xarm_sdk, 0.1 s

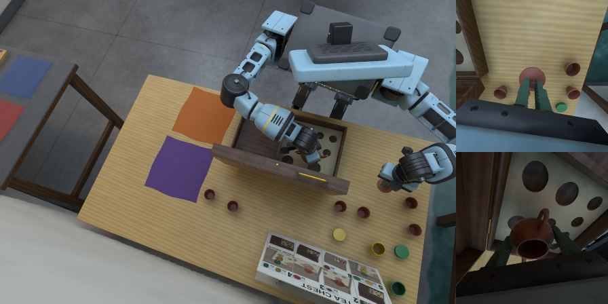R 410 84 90, -19 17 -97, -68 -73 0, 80. L 414 372 147, 1 0 -100, 5 100 1, 13. Base. Camera 865 98 1222, -26 -27 -93, -49 86 -11
right.set_servo_cartesian([409.6, 83.8, 90.3, 179.9, 14.9, -43.1])
right.set_gripper_position(615)
left.set_servo_cartesian([414.3, 371.6, 147.0, 179.7, 0.6, 177.0])
left.set_gripper_position(98)
base.move(0.0, 0.0, 0.0)

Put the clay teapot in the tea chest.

right.set_servo_cartesian([423.4, 111.7, 78.3, 179.9, 14.9, -47.6])
right.set_gripper_position(592)
left.set_servo_cartesian([414.3, 371.8, 147.0, 179.8, 0.7, 177.0])
left.set_gripper_position(79)
base.move(0.0, -0.1, 0.0)
